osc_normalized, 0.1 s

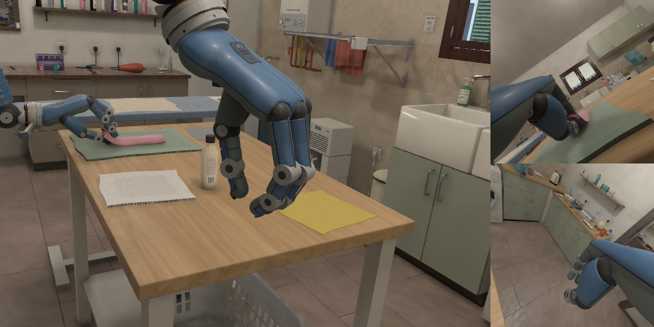R 729 -351 223, 0 0 -100, 54 -84 0, 29, tips 27 47 198, 37 102 200, 7 102 200, -22 102 194. L 735 638 45, 76 0 -65, -65 0 -76, 4, tips 25 -56 199, 37 -85 200, 6 -86 202, -22 -81 194. Camera 423 -839 448, 48 82 -31, 87 -48 7

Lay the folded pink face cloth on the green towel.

[0.000, 0.000, 0.000, 0.000, 0.000, 0.000, 0.62, 0.000, 0.000, 0.000, 0.000, 0.000, 0.000, 0.000, 0.000, 0.000, 0.000, 0.000, 0.000, 0.024, -0.002, 0.022, 0.000, 0.000, 0.000, 1.00, -0.001, 0.010, 0.002, 0.000, -0.007, 0.002, -0.002, -0.006, -0.001, 0.000, 0.000, 0.000]
